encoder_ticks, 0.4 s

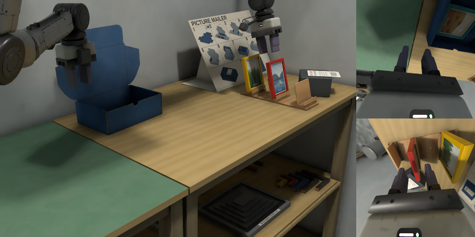R joints 22 91 -91 98 81 -37 -79, 119 -599 183, -27 1 -96, 96 0 -27, 40. L joints 7 22 -55 114 19 -100 64, 279 73 179, 0 -1 -100, 9 -100 1, 32. Torso joints 670. Base. Camera -703 603 488, 68 -63 -37, -68 -73 -2
2303,3083,1007,3165,2970,1629,1152,40,2132,2295,1422,3347,2264,916,2779,32,670,0,0,2048

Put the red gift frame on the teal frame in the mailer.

2293,3092,1001,3151,2974,1649,1109,41,2132,2295,1422,3347,2263,915,2779,32,670,0,0,2048
